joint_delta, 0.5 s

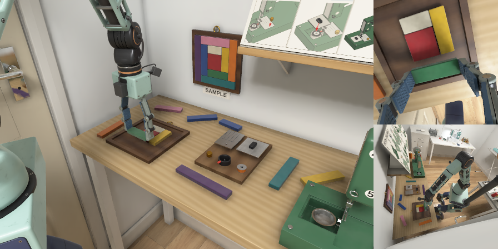R joints -30 30 13 118 -11 32 24, 351 276 824, 0 1 -100, 45 -89 -1, 83. Torso joints 311. Base. Camera 202 -432 1248, 35 79 -51, 91 -42 -3

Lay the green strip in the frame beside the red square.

R495514497503491483498494 B500500500
